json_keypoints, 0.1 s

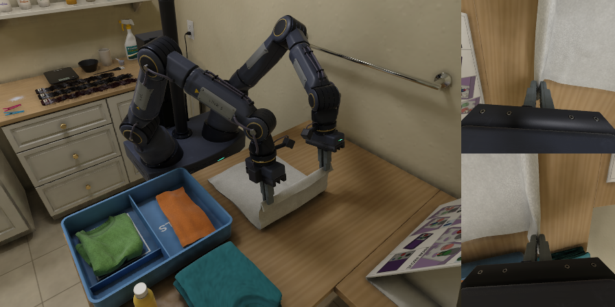R 563 -47 127, 24 0 -97, 97 -1 24, 4. L 565 196 126, 24 0 -97, -97 1 -24, 6. Base. Camera 966 -480 733, -64 48 -61, 60 80 0
{"right": {"points": [534.5, -47.3, 243.8, 551.8, -47.3, 124.4, 575.1, -47.6, 130.2]}, "left": {"points": [535.8, 196.3, 242.5, 552.3, 195.9, 122.9, 578.0, 195.6, 129.3]}, "base": [0.0, 0.0, 0.000]}

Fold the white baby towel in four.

{"right": {"points": [508.7, -48.5, 259.4, 532.9, -48.1, 141.4, 553.7, -48.3, 147.6]}, "left": {"points": [510.6, 197.3, 259.2, 531.6, 196.6, 140.2, 558.2, 196.3, 148.2]}}
